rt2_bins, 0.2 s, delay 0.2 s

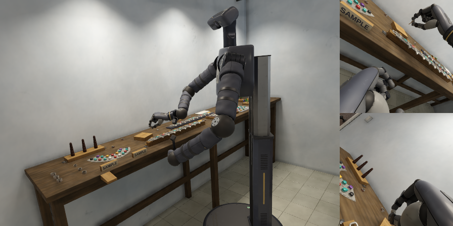R 562 -59 126, 66 -18 -73, 75 7 66, 0, tips 15 37 124, 16 57 126, 7 45 62, -10 43 56, -22 42 51. L 356 121 12, -53 -81 -24, -85 49 22, 28, tips 16 -17 107, 17 -77 108, 6 -44 74, -10 -40 66, -21 -39 60. Base. Camera 228 1330 521, 14 -97 -22, -99 -13 -9

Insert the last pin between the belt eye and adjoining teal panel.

0 105 144 123 92 109 145 255 128 128 128 128 128 128 128 128 128 128 128 128 128 128 128 128 128 128 128 128 128 180 128 128 128 128 128 128 128 128 128 128 128 128 128 128 128 128 128 128
